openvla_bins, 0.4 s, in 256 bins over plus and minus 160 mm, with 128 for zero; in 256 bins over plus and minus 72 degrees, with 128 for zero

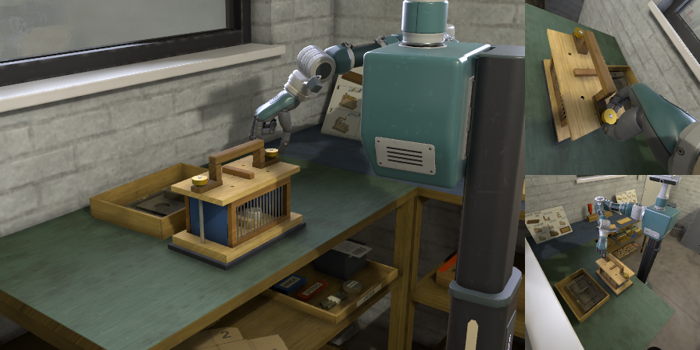R 22 -62 1539, 1 94 34, -100 4 -8, 28, tips 15 25 125, 24 68 125, 7 68 126, -10 40 66, -22 39 59. Base. Camera 1486, -1 -94 -33

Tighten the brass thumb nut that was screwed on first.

129 128 128 128 144 133 24 130 143 121 127 124 126 127 123 124 128 128 126 129 128 125 128 128 128
